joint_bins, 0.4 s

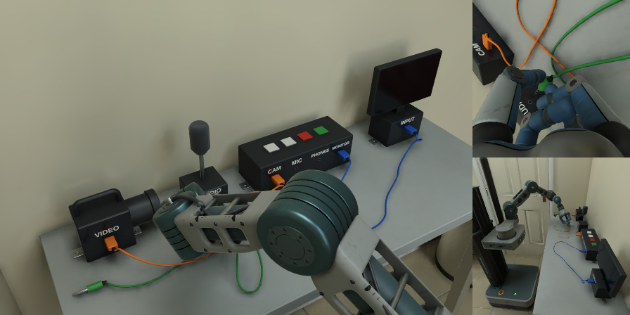R joints -92 60 45 83 46 31 -84, 574 239 46, 46 -44 -77, 20 90 -40, 5, tips 0 -24 160, -15 0 129, 0 -1 149, 22 0 96. Torso joints 512. Base. Camera -98 526 785, 72 -34 -60, -44 -90 -2

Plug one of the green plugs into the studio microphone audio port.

140 119 131 118 126 128 118 0 128 128 128 128 128 128 128 128 128 128 128 128 128 128 128 128
